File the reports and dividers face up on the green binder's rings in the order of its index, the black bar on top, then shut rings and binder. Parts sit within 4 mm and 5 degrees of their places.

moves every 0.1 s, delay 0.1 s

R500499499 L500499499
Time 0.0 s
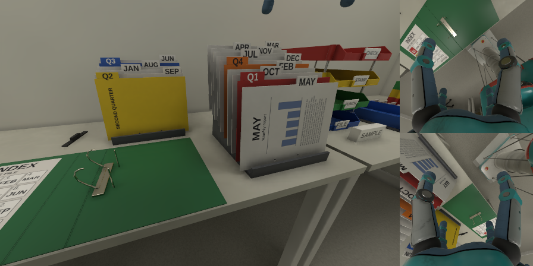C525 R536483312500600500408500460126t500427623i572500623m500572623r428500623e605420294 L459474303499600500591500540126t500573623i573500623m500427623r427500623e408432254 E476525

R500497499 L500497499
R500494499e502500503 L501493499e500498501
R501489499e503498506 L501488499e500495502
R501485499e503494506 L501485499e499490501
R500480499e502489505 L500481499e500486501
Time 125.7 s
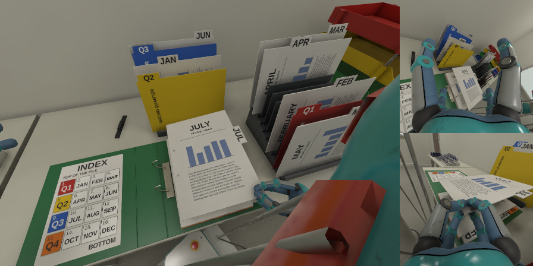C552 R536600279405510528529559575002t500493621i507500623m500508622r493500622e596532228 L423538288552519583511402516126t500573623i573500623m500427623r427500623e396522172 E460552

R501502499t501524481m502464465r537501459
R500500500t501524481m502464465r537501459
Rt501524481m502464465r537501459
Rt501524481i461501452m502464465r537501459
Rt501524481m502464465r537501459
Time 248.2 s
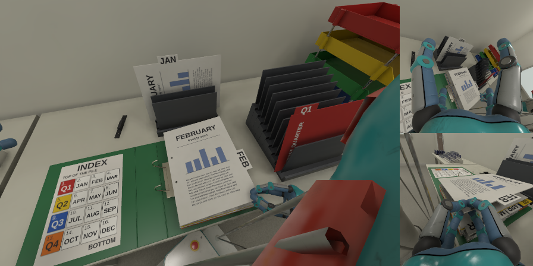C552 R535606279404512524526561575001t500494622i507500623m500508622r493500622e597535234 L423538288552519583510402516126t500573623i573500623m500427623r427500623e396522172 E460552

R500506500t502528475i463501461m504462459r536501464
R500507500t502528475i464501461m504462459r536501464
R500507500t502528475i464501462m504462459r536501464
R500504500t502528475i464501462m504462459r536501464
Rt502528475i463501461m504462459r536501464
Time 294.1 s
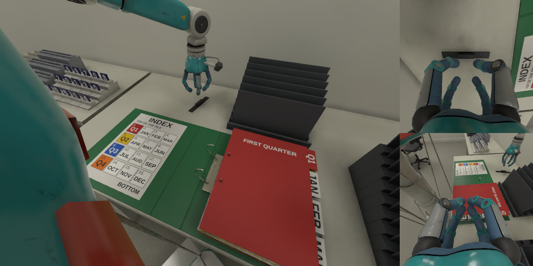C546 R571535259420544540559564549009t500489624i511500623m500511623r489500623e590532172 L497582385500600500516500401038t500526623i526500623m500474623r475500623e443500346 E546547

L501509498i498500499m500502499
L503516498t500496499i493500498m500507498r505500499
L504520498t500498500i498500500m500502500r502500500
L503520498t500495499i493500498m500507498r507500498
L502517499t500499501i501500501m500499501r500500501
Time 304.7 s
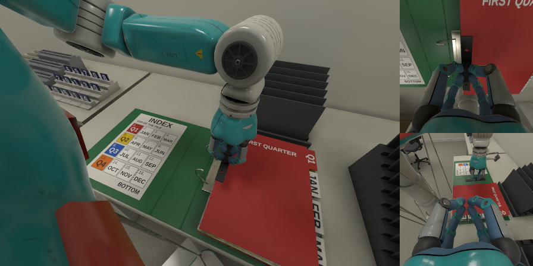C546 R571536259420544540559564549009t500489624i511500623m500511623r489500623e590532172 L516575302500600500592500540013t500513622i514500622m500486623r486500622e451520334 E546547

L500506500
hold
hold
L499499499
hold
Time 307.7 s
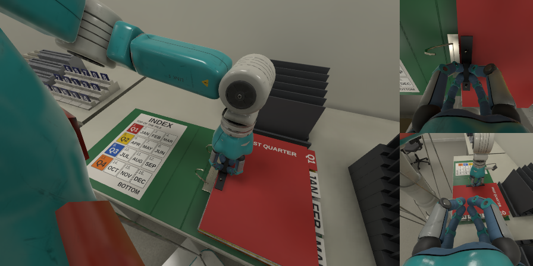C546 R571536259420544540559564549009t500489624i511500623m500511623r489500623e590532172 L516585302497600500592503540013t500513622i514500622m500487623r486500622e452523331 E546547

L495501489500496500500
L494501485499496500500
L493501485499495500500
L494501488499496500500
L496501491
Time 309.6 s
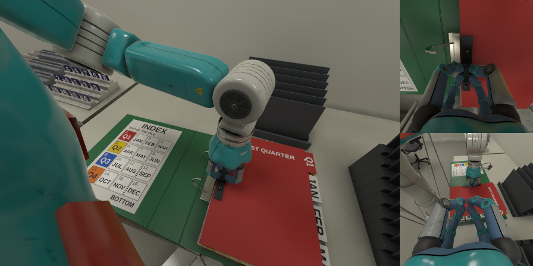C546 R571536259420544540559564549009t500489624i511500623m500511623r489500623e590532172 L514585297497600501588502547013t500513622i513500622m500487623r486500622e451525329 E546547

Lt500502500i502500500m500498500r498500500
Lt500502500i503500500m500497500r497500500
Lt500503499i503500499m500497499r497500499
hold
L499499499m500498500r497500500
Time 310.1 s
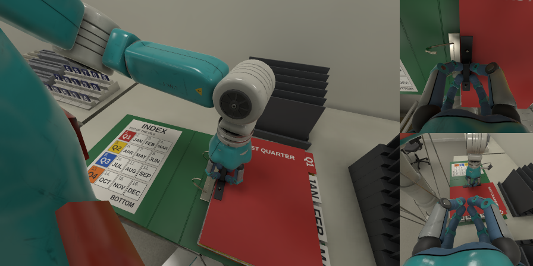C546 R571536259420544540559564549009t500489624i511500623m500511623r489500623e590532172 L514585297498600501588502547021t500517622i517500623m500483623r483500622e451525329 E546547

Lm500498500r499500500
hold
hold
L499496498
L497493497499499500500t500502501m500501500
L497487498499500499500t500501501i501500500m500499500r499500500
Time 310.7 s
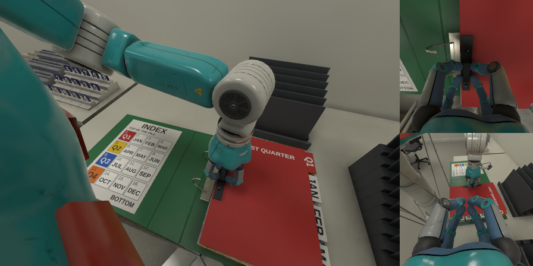C546 R571536259420544540559564549009t500489624i511500623m500511623r489500623e590532172 L514584297498600501588502547024t500518622i518500622m500481623r481500623e451525329 E546547

L496483501500502498500t500498501i499500501m500502500r502500501
L494484505500505495500t500496498i493500497m500508496r507500497
L490488508500508491500t500498500i498500500m500503500r502500500
L487491510501511488500t500496499i494500498m500506498r506500498
L486493510501512486500t500488494i484500491m500516491r516500491
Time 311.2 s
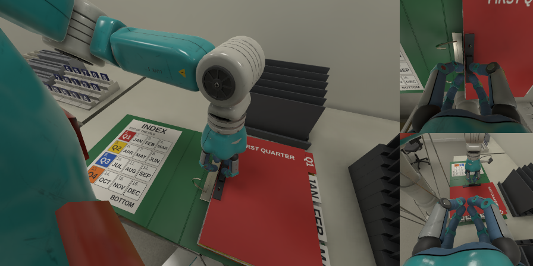C546 R571536259420544540559564549009t500489624i511500623m500511623r489500623e590532172 L511578299508600500592493539018t500516622i515500622m500486622r485500622e441520334 E546547

L486494511501513486500t500497501i498500501m500502501r502500501
L486494511501512486500t500499502i500500503m500499503r500500503
L486496511501512486500m500496505
L486498511501512486500t500498501i499500502m500501502r501500502
L487500510501513486500t500494497i491500495m500509495r509500495
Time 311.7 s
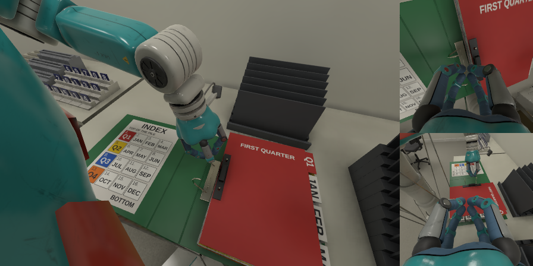C546 R571536259420544540559564549009t500489624i511500623m500511623r489500623e590532172 L505575304530595498594471519011t500512623i511500623m500488623r488500623e424513336 E546547

L488501510501513486500t500486492i480500487m500520487r520500487
L488503510501512486500t500498499i495500498m500505498r505500498
L488504510501512486500t500498500i496500499m500504499r504500499
L488504509501512486500t500500501i499500500m500502500r501500500
L488505509501512487500
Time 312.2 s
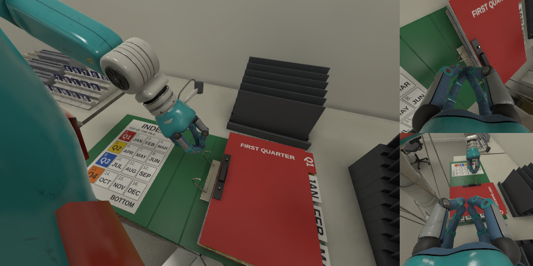C546 R571536259420544540559564549009t500489624i511500623m500511623r489500623e590532172 L499577310552585489585448496003t500508622i507500622m500492622r493500622e408502336 E546547

L489508508500511488500t500501500i500500501m500501500r500500501
L489511507500510489500t500498499i497500499m500503499r503500499
L491512506500507491500
L494510504501505494500t500498500i498500499m500503499r503500499
L498506501501503497500t500500501i501500501m500499501r499500501
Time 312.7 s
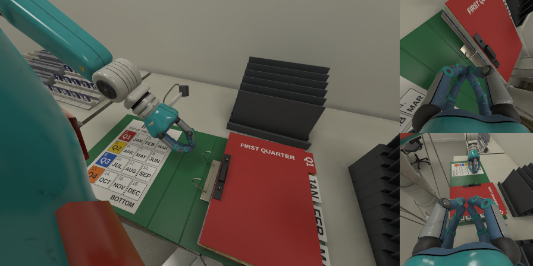C546 R571536259420544540559564549009t500489624i511500623m500511623r489500623e590532172 L493583314566572478569431480003t500509622i508500622m500492622r492500622e407494338 E546547

hold
hold
hold
L503500500500500499500
L506502500
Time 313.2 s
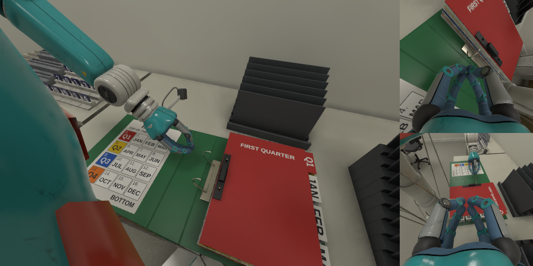C546 R571536259420544540559564549009t500489624i511500623m500511623r489500623e590532172 L493584314567571477567429478005t500509623i509500623m500491624r491500623e408495338 E546547

L509503499
L512504498
L513501498
L513498496
L512496496
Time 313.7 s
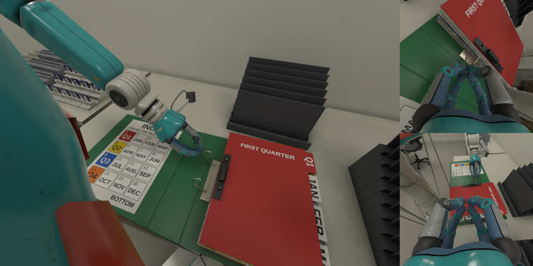C546 R571536259420544540559564549009t500489624i511500623m500511623r489500623e590532172 L499585313567571477567429478005t500509623i509500623m500491624r491500623e411499338 E546547

L512494495
L513494495
L514496495t500502501
L513497495
L511499495
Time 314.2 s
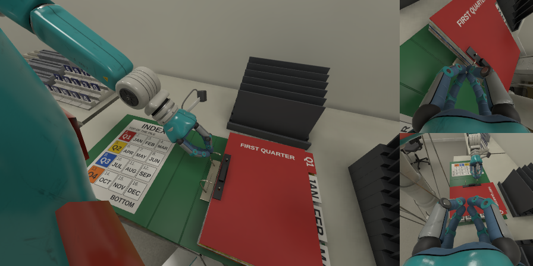C546 R571536259420544540559564549009t500489624i511500623m500511623r489500623e590532172 L506583311567571477567429478005t500509624i509500623m500491624r491500623e414503338 E546547

L508500497
L506500498t500499500
L504500498
L502501498
Lt500501500
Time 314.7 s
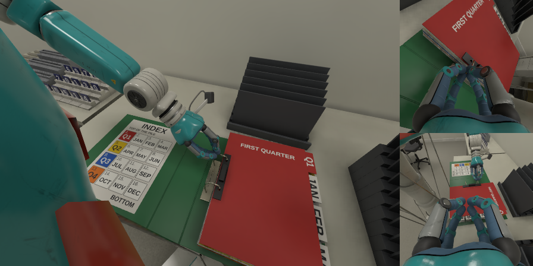C546 R571535259420544540559564549009t500489624i511500623m500511623r489500623e590532172 L509584310567570477567429478004t500508623i509500623m500491623r491500623e415505338 E546547

L501501499500501500500
hold
hold
hold
L501501498
L502502498
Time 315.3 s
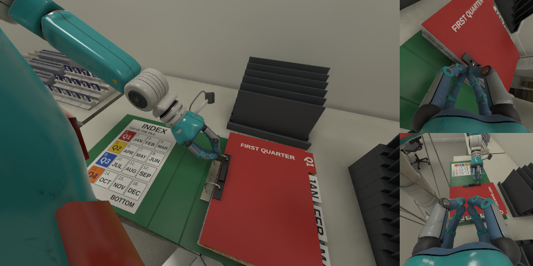C546 R571536259420544540559564549009t500489624i511500623m500511623r489500623e590532172 L509584310567570477567429478005t500509623i509500623m500491623r491500623e416505338 E546547

L503503498
L503504498m500499500
L505505497t500499500
L501499500
L499499500
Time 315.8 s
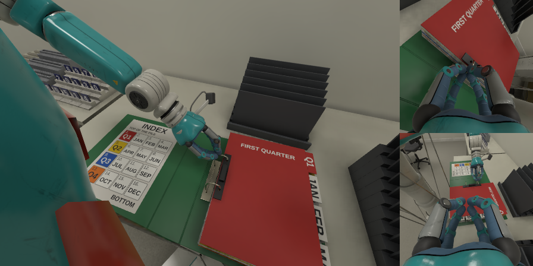C546 R571535259420544540559564549009t500489624i511500623m500511623r489500623e590532172 L510584310568570477566428478005t500510623i509500623m500491623r491500623e417506338 E546547

hold
hold
hold
hold
R499499500 L499499499
R494499502 L497498500
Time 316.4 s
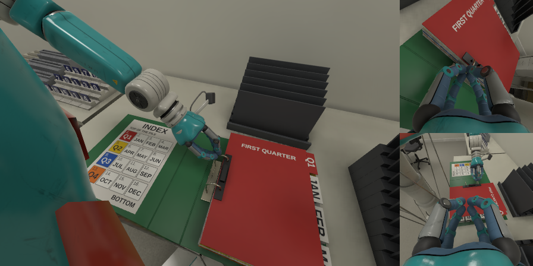C546 R571535259420544540559564549009t500489624i511500623m500511623r489500623e590532172 L509584310567570477567429478005t500509623i509500623m500491623r491500623e416505338 E546547

R486499505 L495496501
R476499509500499501500 L490493502500500499500
R466499513500499502500 L484492503499500497500
R457499516 L475494502499500495500
R451500518500499502500 L466497500498500493500
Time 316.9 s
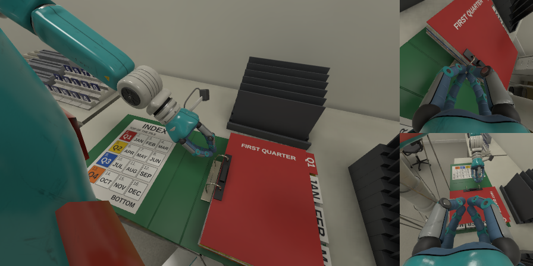C546 R559536264418542540558565550009t500489624i511500623m500511623r489500623e585536176 L504582311569568476565427478005t500509623i509500623m500491623r491500623e410500337 E546547

R448501519 L458500493499499491500
R448501519500500501500 L454503487500497490500
R449502518501500501500 L453502479502495490500e456502465
R451503517501499502500 L456501475504494491500e459501463
R451505517501499503500 L457502471506493493500e460503456
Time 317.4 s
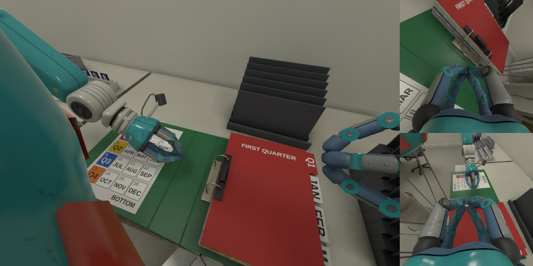C546 R531537274417540539555566551009t500489624i511500623m500511623r489500623e573541186 L481582304580556480553417481005t500509623i509500623m500491623r491500623e389498323 E546547

R449506517501499503500 L457503467508492494500e460502449
R450507516502499504500 L457503465509490495500e464501446
R452506516503498505500 L457504465509489496500e470500446
R460506514504498505500 L458506466509489497500
R468505512504498505500 L458508466510489497500
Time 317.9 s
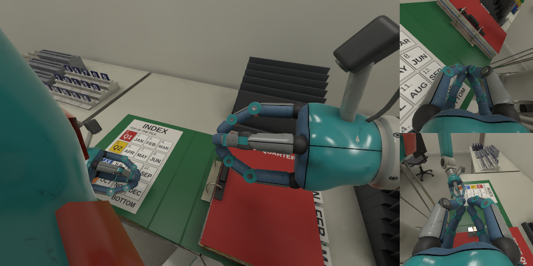C546 R504541283413532537548568556009t500489624i511500623m500511623r489500623e558544195 L459584287587549502548415476005t500509623i509500623m500491623r491500623e372498296 E546547

R478503508502499504500 L458511467511488498500
R487501505501499502500 L458514470512487499500
R494500502501500501500 L459519476512487499500
L460523483512487500500e507521467
L462528491512487501500
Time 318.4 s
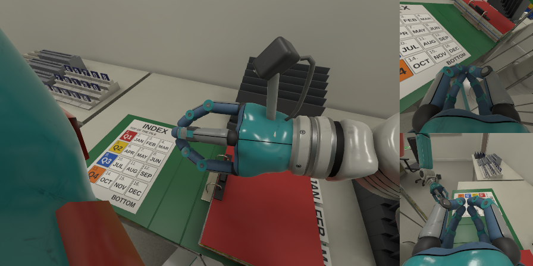C546 R496543286411526537544568559009t500489624i511500623m500511623r489500623e553544197 L436592273585542532551419470005t500509623i509500623m500491623r491500623e369504272 E546547

L466532500512488501500
R501500500 L470534507510490502500
L475533514508491503500
L481529517506493503500
L486524516504495502500
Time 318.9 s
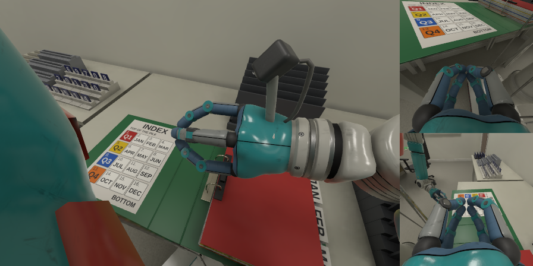C546 R496543286411526537544568559009t500489624i511500623m500511623r489500623e553544197 L419610276576536555559427466005t500509623i509500623m500491623r491500623e381521262 E546547

L491516511502497502500
L495510507501498502500
L497504504
L499501502
hold
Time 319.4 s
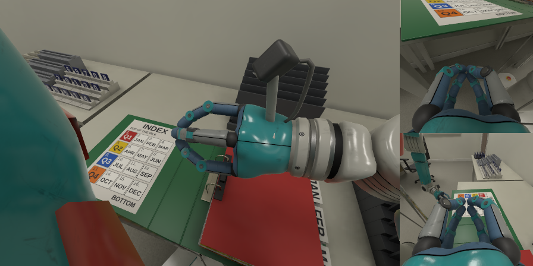C546 R496543286411526537544568559009t500489624i511500623m500511623r489500623e553544197 L416616281573536559562429466005t500509623i509500623m500491623r491500623e386526262 E546547

hold
L501499504
L502498509501500500500
L505496516
L507494519
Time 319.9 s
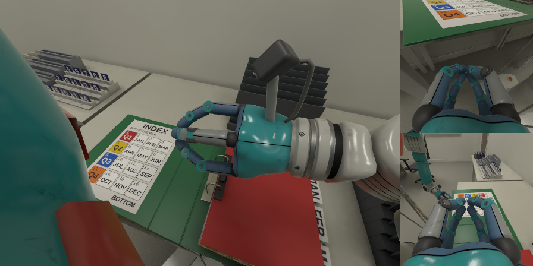C546 R496543286411526537544568559009t500489624i511500623m500511623r489500623e553544197 L417616285572535559562430465005t500509623i509500623m500491623r491500623e385526264 E546547

L506486516501501499500
L506478511501502499500
L505471506502502499500
L505466502503503499500
L508464500503504498500
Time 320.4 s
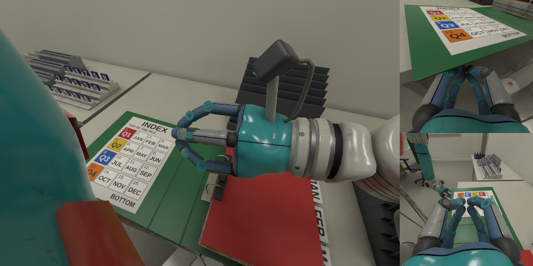C546 R496543286411526537544568559009t500489624i511500623m500511623r489500623e553544197 L420606290574533558560430462005t500509623i509500623m500491623r491500623e378518268 E546547

L511463500503504497500
L514462500503505497500
L518462498504505497500
L523463497505505497500
L527465497505506497500
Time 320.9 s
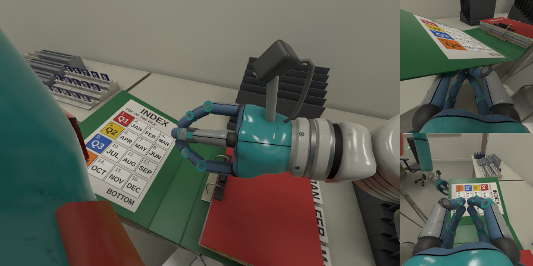C546 R496543286411526537544568559009t500489624i511500623m500511623r489500623e553544197 L429584289581525553553430452005t500509623i509500623m500491623r491500623e368502273 E546547

L531467496504506496500e496489513
L534470494504506496500e498494513
L538474495504506497500
L541478497503506497500t500501500
L543483501501506498500
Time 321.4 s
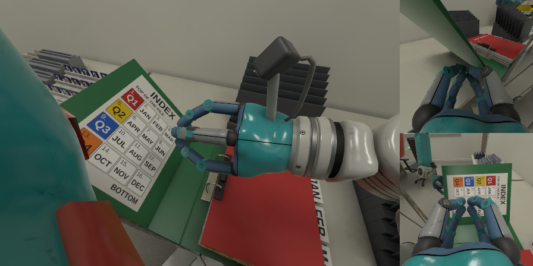C546 R496543286411526537544568559009t500489624i511500623m500511623r489500623e553544197 L446570286587517546544431442005t500509623i509500623m500491623r491500623e367498277 E546547

L543488505500505500500
R501500499500499500500 L542492507500504501500
R503500498 L542496508499504501500
R507501497499500499500 L538500507499504501500
R511502497 L534503508499504501500
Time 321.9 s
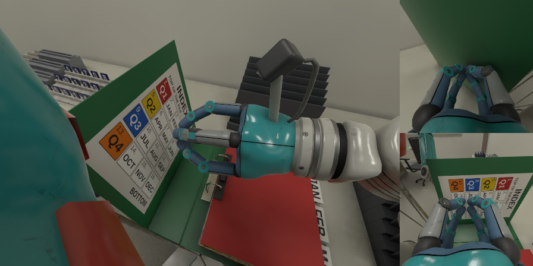C546 R497543286410526536544568559009t500489624i511500623m500511623r489500623e554544197 L469565289591517538538431439006t500509623i509500623m500491623r491500623e370504279 E546547

R516503495499500498500 L529505508499503501500
R521504494498501496500 L525506507499503501500t500499500
R525504492498501495500 L522507507
R529504491498502494500 L520506506499502501500
R532504489498502495500 L519504504499502501500
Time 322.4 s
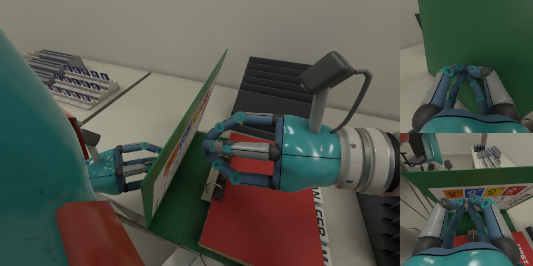C546 R509546282414534537550566555009t500489624i511500623m500511623r489500623e562543192 L485569293593519533536430438005t500509623i509500623m500491623r491500623e377516279 E546547

R534505488498503495500e514499484 L518503503500502500500
R534507486499504497500 L518500501500501500500
R533509484499505499500 L518498498
R531512482500507501500 L518497496
R529516480502509503500 L518496495r499500500
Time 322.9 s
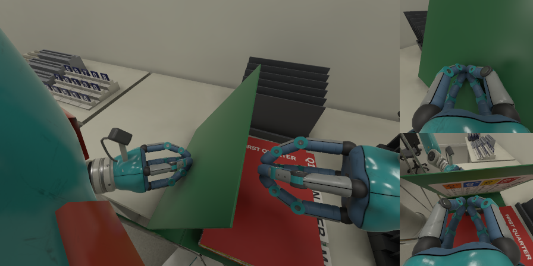C546 R526550275418539542557565550009t500489624i511500623m500511623r489500623e568544184 L494570293593520531535430438005t500509623i509500623m500491623r492500623e381522277 E546547

R527520479503511505500 L514497495
R523521479504513506500 L507498496
R519522480503514505500 L491500499
R516521481502515503500 L475501503
R513520482502515502500 L461503506
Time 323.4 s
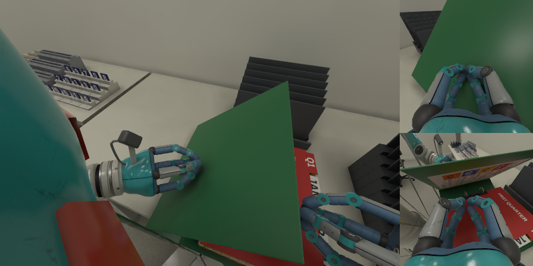C546 R540562264429529564562568539009t500489624i511500623m500511623r489500623e559547160 L494570292593520531536430438005t500509623i509500623m500491623r491500623e382523275 E546547

R511520482502515501500 L454506508
R510520483501514501500 L458513508
R509519485501513501500 L469520506
R507517487501513501500 L482527504
R506515489501512501500 L493530502
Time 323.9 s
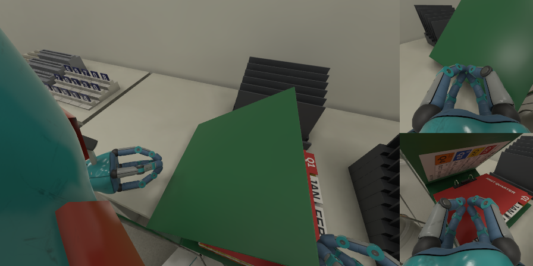C546 R545573256447525581569569524009t500489624i511500623m500511623r489500623e546546147 L475579296593520531535430438005t500509623i509500623m500491623r491500623e378515287 E546547

R504511492501509500500 L504527498
R503507495500506500500 L513520495
R503504496500505500500 L518512494
R503503496500505500500 L520505494
R503503496500505500500 L520501493
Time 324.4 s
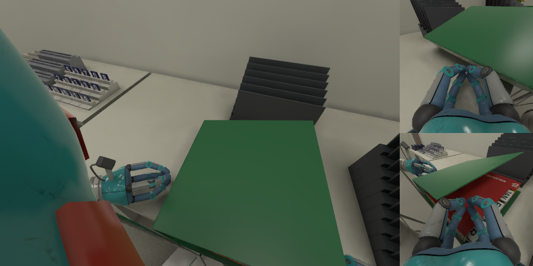C546 R548577253458525587571569515009t500489624i511500623m500511623r489500623e539545143 L482589294593519531535430438005t500509623i509500623m500491623r491500623e385524285 E546547

R504503496500504500500t500500499 L520498494
R505503495500504500500 L519497494
R505502496500504500500 L518497494500501500500
R503501497500503500500 L514497495t500501501
R502500499500502500500 L509498497t500502501
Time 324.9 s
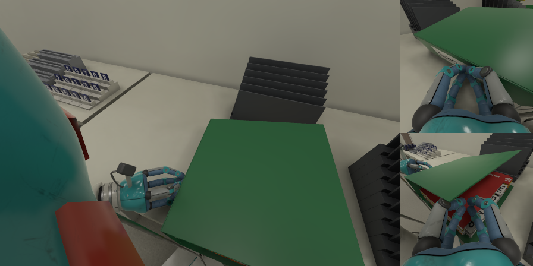C546 R550579251464524590572569511009t500489622i511500623m500511623r489500623e537545142 L490588291593519530535430437004t500508623i509500623m500491623r491500623e388528282 E546547

L505499499
R500499500t500499501 L502499500
hold
Lt500502501
hold
L501499499
L502499499
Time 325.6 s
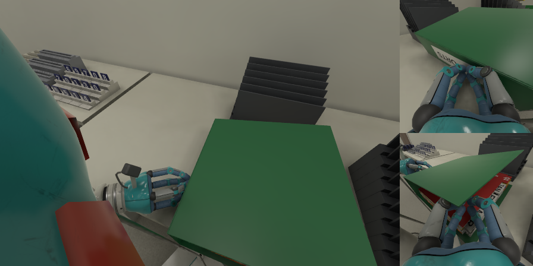C546 R550579250465524590572569510009t500488623i511500623m500511623r489500623e536544141 L492588290593520530535430437005t500508623i509500623m500491623r491500623e389529281 E546547

L503499499t500503501
L504499499
L505499498
L505499498
L505499498
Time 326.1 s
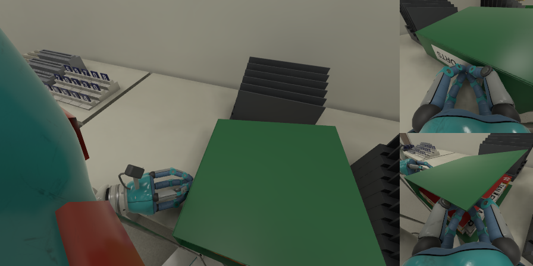C546 R550579250465524590572569510009t500488623i511500623m500511623r489500623e536544141 L494588289593520530535430437005t500509623i509500623m500491623r491500623e390530280 E546547

L505499498
L504499498
L499499500
hold
hold
